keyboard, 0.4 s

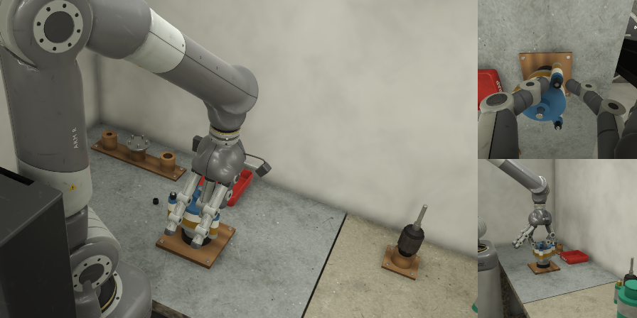R 30 702 806, 0 100 0, -48 0 -88, 24, tips 0 -25 176, 30 125 157, 0 23 178, -30 125 157. Camera 853, 7 58 81, 99 -11 0

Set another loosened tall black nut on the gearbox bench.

> e1 x9 thumb 0 9 0 middle 0 -8 0 ring 0 1 -1
